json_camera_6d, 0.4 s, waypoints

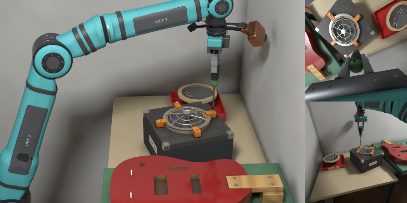R 211 -117 1732, 2 88 47, 20 -47 86, 31. Base. Camera 1814, -2 -88 -47
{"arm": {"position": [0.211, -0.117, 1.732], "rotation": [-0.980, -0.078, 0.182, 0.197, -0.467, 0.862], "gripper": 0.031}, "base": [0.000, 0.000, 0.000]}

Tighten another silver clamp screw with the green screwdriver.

{"arm": {"position": [0.209, -0.116, 1.734], "rotation": [-0.305, -0.444, 0.843, 0.952, -0.159, 0.260], "gripper": 0.022}, "base": [0.000, 0.000, 0.000]}
